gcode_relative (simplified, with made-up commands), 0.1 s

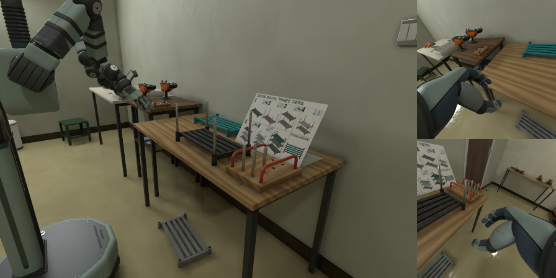R 438 -184 941, 49 4 -87, 8 -100 0, 40, tips 13 13 104, 20 65 105, 5 66 106, -8 33 56. L 441 191 944, 47 -28 -84, -51 -86 1, 40, tips 13 -13 104, 20 -66 105, 5 -66 105, -8 -34 56. Base. Camera 105 -1148 1147, 53 78 -33, 83 -56 1

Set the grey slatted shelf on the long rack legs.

T1 G91 G1 X0.8 Y-0.1 Z-0.4 A0.0 B0.0 C0.0 S39.6
T2 G91 G1 X0.8 Y0.0 Z-0.4 A0.0 B0.0 C0.0 S40.1
M100 (base) 0.5 -0.3 0.0
